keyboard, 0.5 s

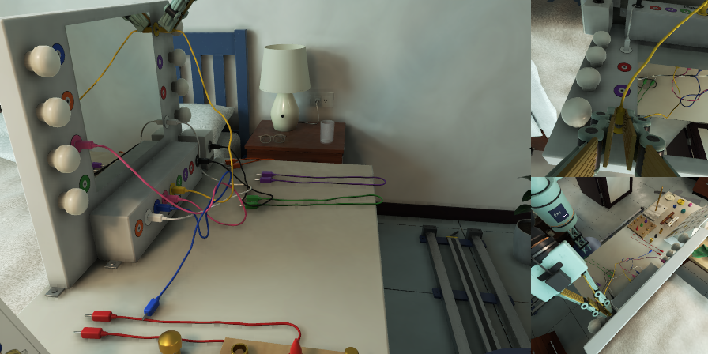R -219 78 1077, -63 76 13, -21 0 -98, 12. Camera 479, -1 41 91, 100 2 0

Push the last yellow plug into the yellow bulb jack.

> a10 w2 x12
